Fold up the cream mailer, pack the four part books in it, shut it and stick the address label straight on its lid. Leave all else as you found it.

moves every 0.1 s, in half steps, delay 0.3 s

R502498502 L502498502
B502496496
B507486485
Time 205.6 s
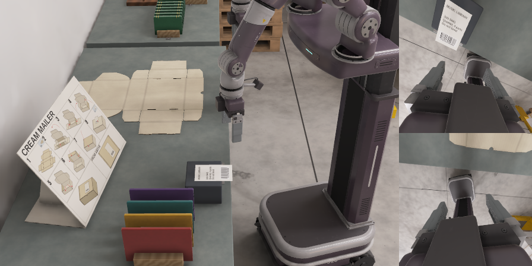C536 R530709672500600500474500597094e563595692 L517733572500600500475500597094e557622591

B514472471
B520459458
B523451450
B524448447
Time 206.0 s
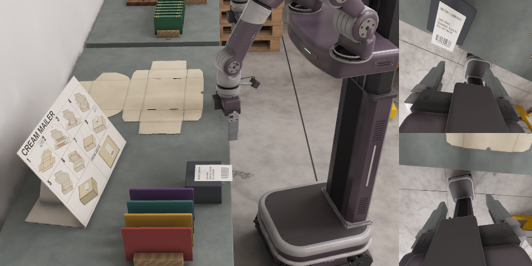C536 R528709677499600501477499597094e562595695 L513733577499600501478499598094e554622594

B523450448
R509496493 B520456454
B515467465
B509480479
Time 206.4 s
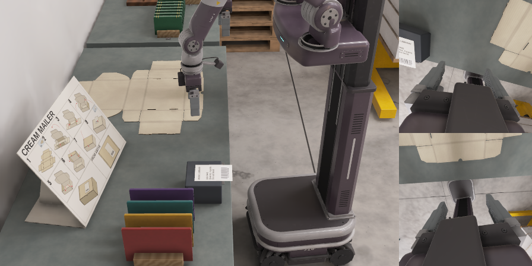C536 R515710710500600500491500600094e553595720 L485733614500600500493500600094e531622621

hold
hold
hold
hold
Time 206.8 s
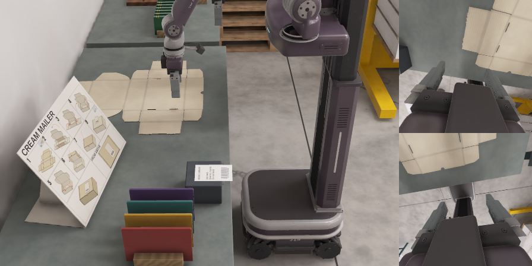C536 R511710730500600499500501600094e549594739 L473733637500600499502501600094e517621643

hold
hold
hold
hold
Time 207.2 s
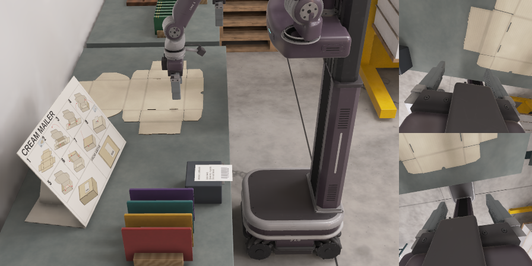C536 R512709728500600500500500600094e549595739 L473733634500600500501500600094e517622643

hold
hold
R502502502 L502500502
R502510502e498512500 L500510502e498512500
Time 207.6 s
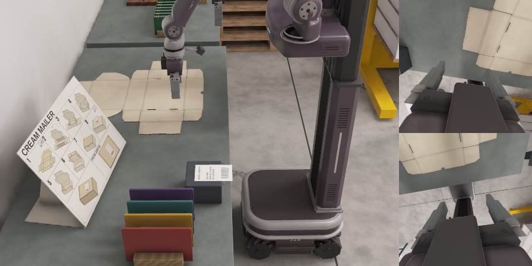C536 R511709729500600500500500600094e549595739 L473733635500600500501500600094e516622643

R502524502e500526500 L502524502e500528500
R500538500e498540500 L502538500e500540500
R502548500e494546499 L502548500e496548500
R502552500e492548499 L502550500e496550498
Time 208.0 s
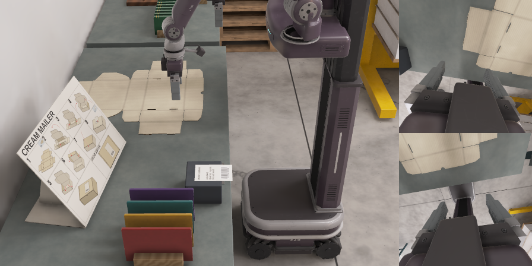C536 R512711729500600500500500600094e549596739 L473735635500600500501500600094e516623643

R502546502e496546500 L502544502e498546500
R502542502e498544500 L502542502e500544500
R502538502e500542500 L502538502e500542500
R502540502e500542500 L502540500e500544500
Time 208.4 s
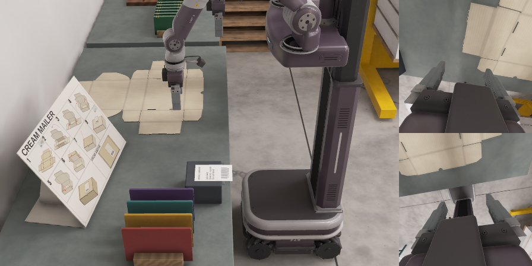C536 R511722728500600500500500600094e548605739 L473745635500600500501500600094e516632643

R502538500e500542500 L502538500e500542500
R502540500e500542500 L502540500e498542500
R502538500e500542500 L500538502e500540500
R502530502e506538501 L502530502e504536502
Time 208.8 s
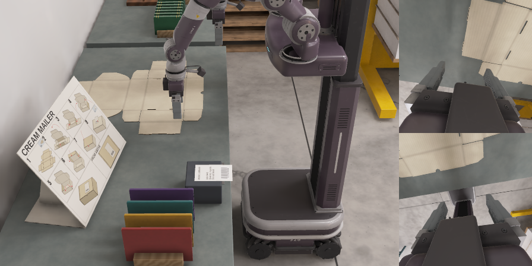C536 R511731729500600500500500600094e548614739 L473754635500600500501500600094e516642643

R502516502e508524503 L502514502e504522502
hold
hold
L502500500
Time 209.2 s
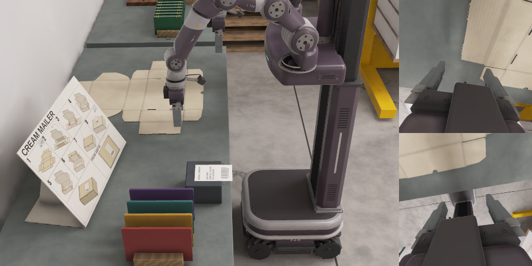C536 R511738729500600500500500600094e548623739 L473762635500600500501500600094e516650643

hold
L502500500500500500496
R503506494500490502500 L500498518504488496500
R507514483502476504500 L494498545509472491493
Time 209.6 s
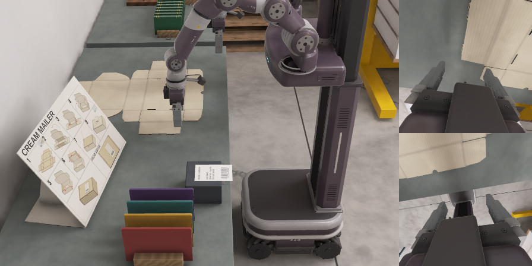C536 R511738729500600500500500600094e549624739 L473762635500600500501500600094e516651643

R508522473504462506500 L484500572513454487500
R509530463506450505500 L476502592518438480493
R509534459506442505500 L471502601522430480500
R508534457507440507500 L467502601523428482493
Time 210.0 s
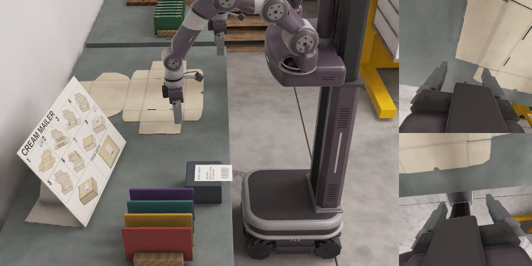C536 R512741726498600501488498599094e548624738 L472762641504600505487496599083e515652644

R512534457507440507500 L464502597523426486500
R512534457505442508500 L462502594523426492497
R510534457505442508500 L458508590522428494500
R512534457505442508500 L451516586521430490496
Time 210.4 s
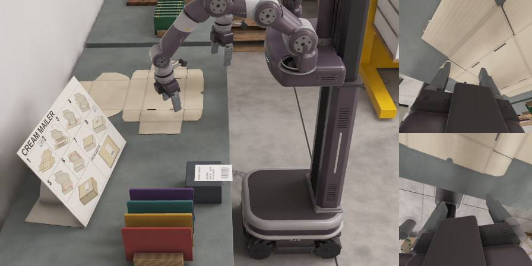C536 R513748717492600505449491585094e545628730 L465763662511597523439488579069e510659650

R510534457505442508500 L445528581523432488500
R511534459506440505500 L438538578525432486500
R509530463506446505500 L447536563525448484500
R509526467504454506500 L463524541521470484500
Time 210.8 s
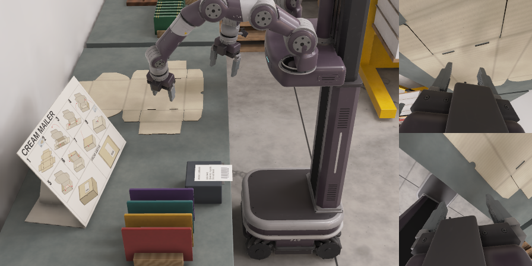C536 R515756708484599505418484555094e545634721 L456765681502591541408486536062e507665655

R508522471503460506500 L474514524517484485500
R508520475502466504500 L483516515513492487497
R506518479502470504500 L495524508
R505512486502478502500 L500520502502498500497
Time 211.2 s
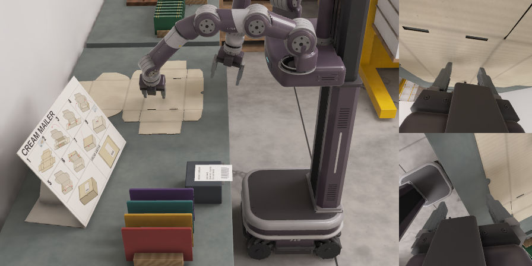C536 R516762700479598503404478520094e547641716 L446772692498584554400496504062e502679658

L504516500
hold
L504516502498500498500
hold
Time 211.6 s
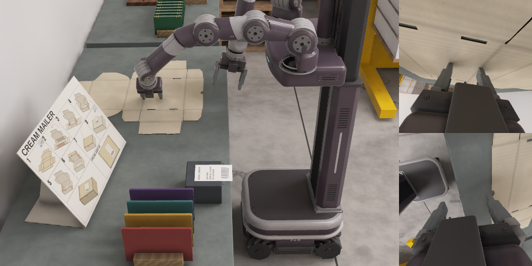C536 R517765695476597501403476500094e548645713 L444774694500582558400499501058e500688657

L504516502498500498503
L504516502498500498503
hold
hold
hold
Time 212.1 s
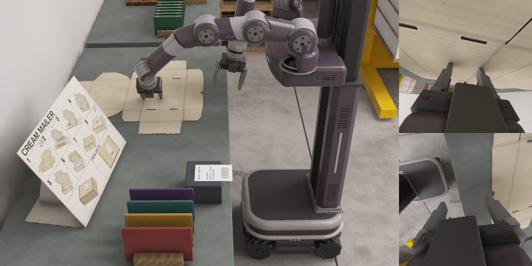C536 R517765695476597500403476501094e548645713 L444774694500582558400500501059e500688657

hold
R498498502
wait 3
L522516500500502498500
L542516500500504498500
L564516501498506498500
L578516501498508498500
L586514501498508498500
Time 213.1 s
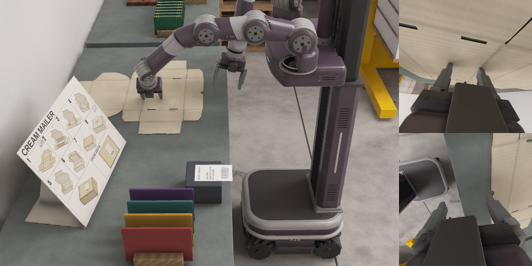C536 R517765696476597500403476501094e548645714 L444774694500581558400499501059e500687657

L584514501498508498500
L584514501498510498500
L584514501498510498500
L585512503500508498500
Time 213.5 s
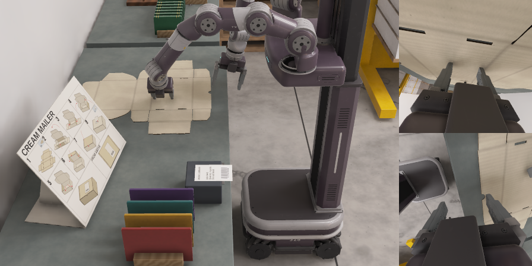C536 R517765696476597500403476501094e548645714 L457774693502582558400499505059e503677657

L583512503500508498500
L568512502498508498500
L550512502
L532512501
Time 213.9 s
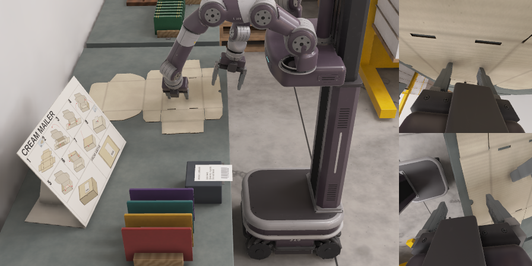C536 R517765696477597500403477501094e548645714 L472774693505582558400499510060e507669658

Le484502501
hold
hold
L524512504500504498500
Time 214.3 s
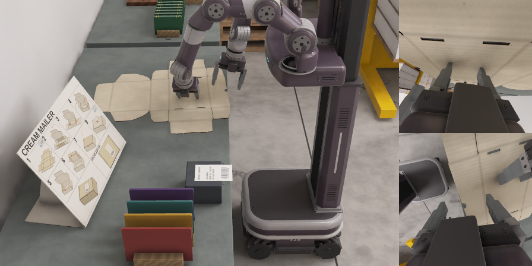C536 R517765696476597500403476501094e548645714 L480774693507582557401499513061e509666658

L539510505500506498500
L552512504498506498500
L557512505498506498500
L545510504
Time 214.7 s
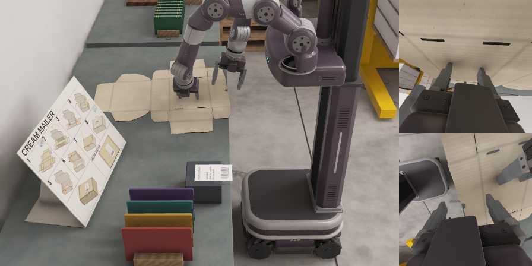C536 R517765696477597500403476501094e548645714 L481774693507582557401499513060e509666658

hold
hold
hold
R497516506499496508500 L506512503
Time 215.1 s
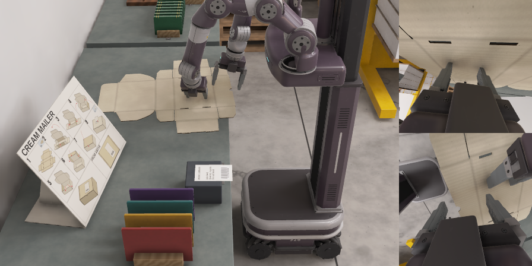C536 R517765696476597500403476501094e548645714 L489774693509582557401499516061e511663658

R491534513499492516500 L502512504
R486548519498490522500
R482552522498488524500
R481538514500492518500e520554522
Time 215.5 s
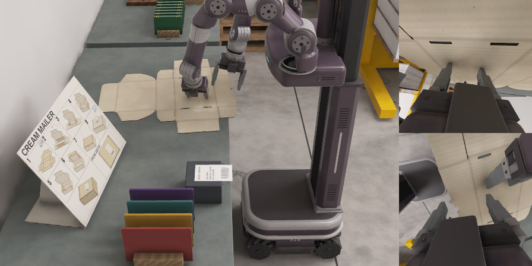C536 R516767696474597500403474500094e549647715 L489774693509582557401499516061e511663659

R482518506e496522500
R490500499e494498497
R494486501e496484498 Le498510504
R496470500
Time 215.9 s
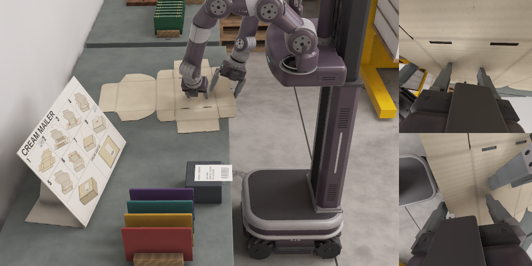C536 R513776699460592497409460493094e556661722 L489774693509582557401500516061e511664658

R494458501500500500496
R486450499
R480448498498500500490
R471448494
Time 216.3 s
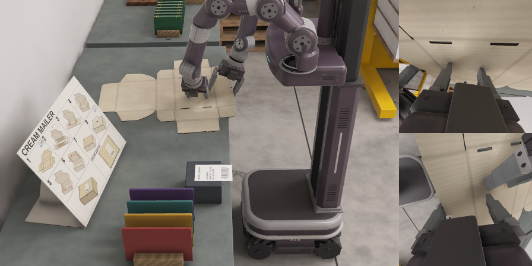C536 R511774699460591498409460493094e554658721 L489774693509582557401500516061e511664659

R465454493500500502487
R461464495
R461478495500502500482
R470500497499500494500
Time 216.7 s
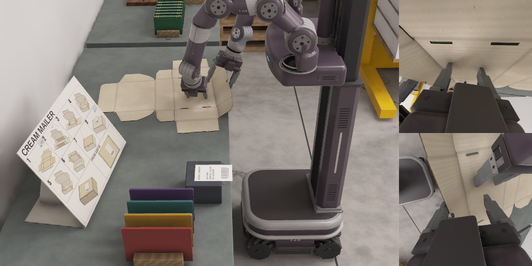C536 R508763699460592497409460493084e553649722 L489774694509582557401499516060e511664659

R480520498499500490483
R492536499500500480500
R500542500502502474488
R506536499502502476500 L506512501500502498500
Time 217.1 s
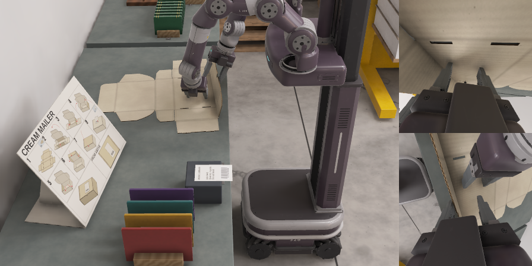C536 R502759699462592498408462493055e548645720 L489774694509582557401499516060e511664659

R512528501502500480500
R512520499503500484500
R514518501501500484497
R508512503501500488500
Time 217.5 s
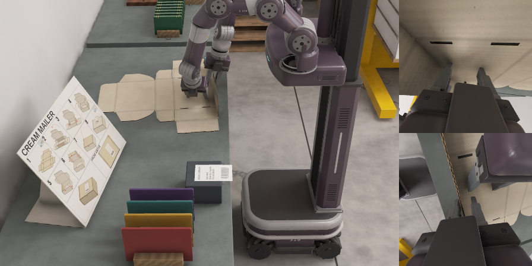C536 R503767699478598499403478493027e534646714 L489774694509582557401499516060e511664658

R502506502501500490500
R500502500499500492500
hold
hold
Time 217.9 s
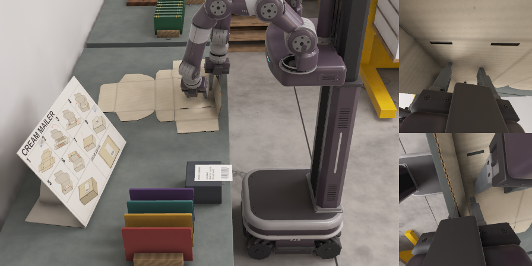C536 R506771699490599500401490492025e527647710 L489774694509582557401499516060e511664658

R498498500500500500476
hold
hold
hold
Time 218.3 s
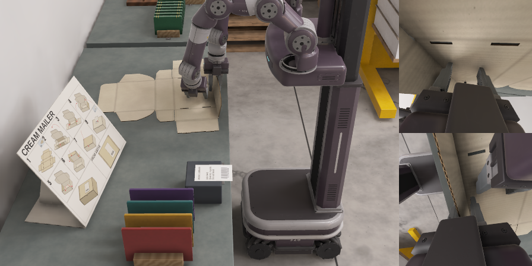C536 R506771699493600500401493492025e526648711 L489774694509582557401499516060e511664658

hold
hold
R500500500
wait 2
R502500500500502502500 L492498479496494498488
L478482452494484499467
R502504502501500494500 L474464426494476501500
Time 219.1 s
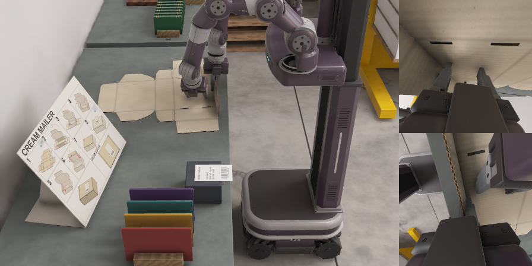C536 R506771699493600500401493492007e526648711 L489774693509582557401499516060e511664658

R502508502501500484500 L481456413494472501488
R504508502501500486500 L496466406494476501500
R502508502 L514480402494484501494
L541488398496492500500
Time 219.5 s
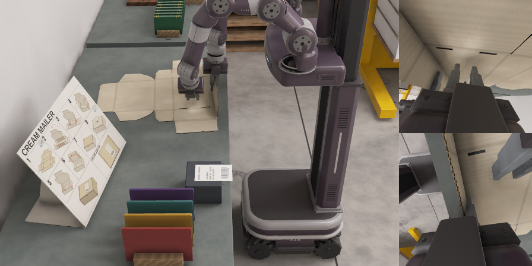C536 R505771699495600500400495492007e526648710 L484769682502583555400500503016e512660652

L565492396498498498492
L583494417
L592496444
L600502475
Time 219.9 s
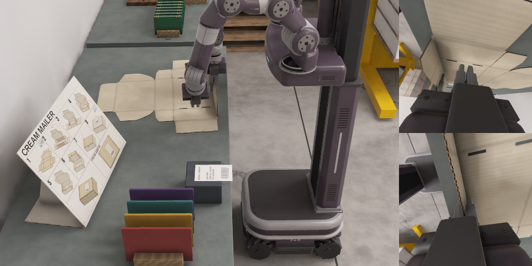C536 R505771699499600500400499492007e525648711 L489765661495585553400499492000e518654639

L604504501
L573506532
L531506552
L479504538
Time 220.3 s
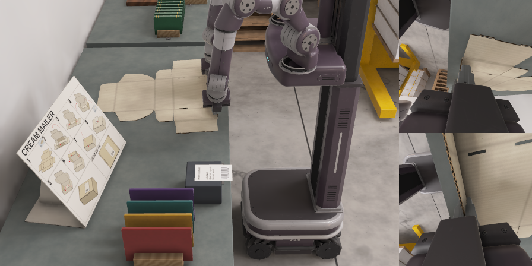C536 R505771699499600500400499493007e525648711 L508765650496585553400500492000e526650628

L441500511
L423500515
L423500537
R504508502500500498500 L437498566
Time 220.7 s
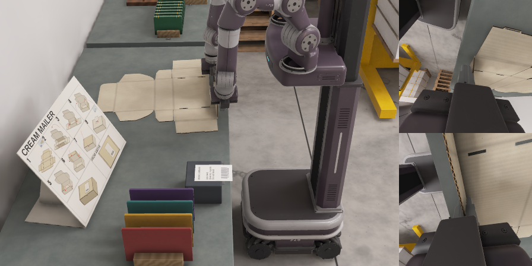C536 R505771699499600500400499492007e525649711 L511766657496585553400500493000e528650632

L461498584
L488498591
L512498589
L533498579
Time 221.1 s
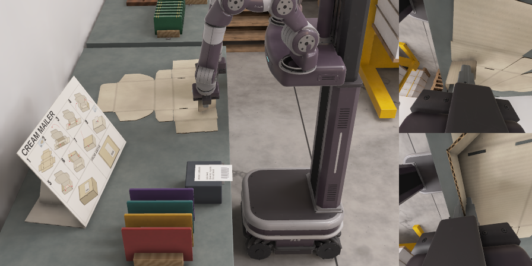C536 R505771699499600500400499493007e525648711 L496766666497585552400501493000e521652639

L542498565
L531498537
R504506502 L513498507
R502486502500500500500 L495500460
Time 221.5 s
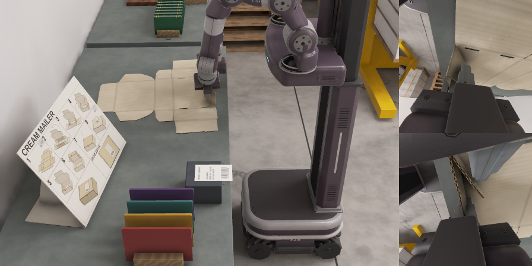C536 R505771699499600500400499493007e525648711 L499766684497585552400500493000e521651652

R502462500500500502500 L479498416
R506434497500502504500 L467478396503500506500
R510418497501504506500 L465456399505502512500
R510408499499504508500 L456448403505504514500
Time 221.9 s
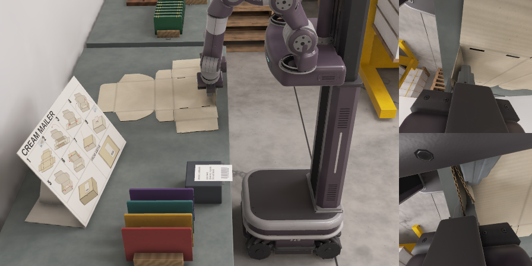C536 R505769699498600500400498492007e526648712 L500766681497585553400500493000e522651653

R510410501499504508500 L444450406503506514500
R508428499501506506500 L428456410503506514500
R508448497500506504500 L416462415503506514500
R508472497500506502500 L416480439503506514500
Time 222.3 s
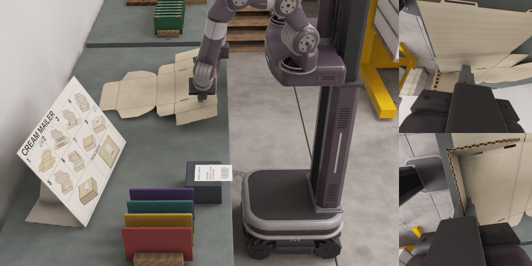C536 R507752698492600499400492495007e536635717 L491758660491582556400493494000e524648638

R508490497500504500500 L423504470503506514500
R508498499500504498500 L431546496503506512500
R506500501 L438582507503504512500
R504500502500502500500 L453590510503502510500
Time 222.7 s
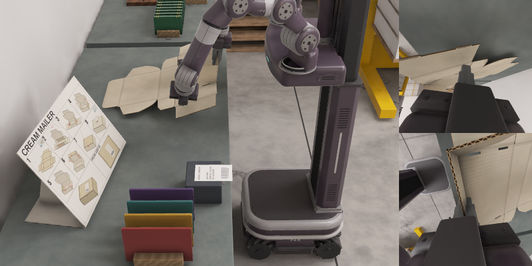C536 R508742697489599500401489499007e544627721 L474752645486579559401483499000e522651628

R502500502500502500500 L471578509
L489544507500498504500
L498516504
hold
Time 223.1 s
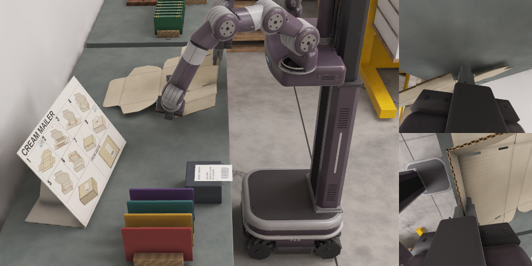C536 R509742697489599500401489501007e545627720 L462768646484577562403478502000e513668626

hold
hold
hold
R504498502 L502498504
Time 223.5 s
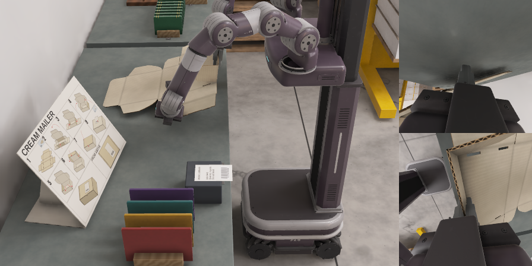C536 R509742697490599500401490501007e545627720 L461772646482576562403476501000e511673626

hold
hold
hold
L502498528
R502500502 L502494552
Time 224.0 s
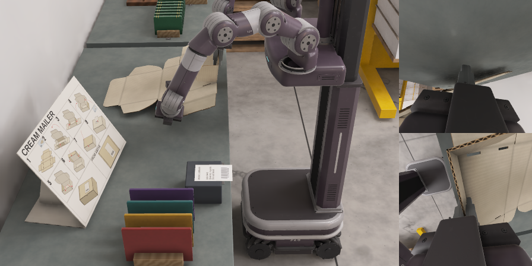C536 R509742697490599500401490501007e545627720 L461772647482576562403476501000e511673626

R502502504500500498500 L502472548
R502508504 L501452530
R502520502500500496500 L498444528
R502534498499500494500 L497450540
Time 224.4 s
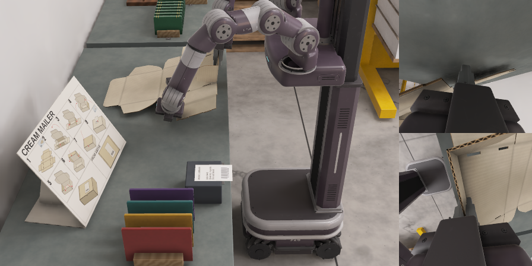C536 R509743697490599500401490501007e545627720 L461771653482577562403476501000e510672630

R500544500499498492500 L497466554
R498556502499498492500 L496484567
R500586502499498492500 L495504577
R502610502499500492500 L495518583
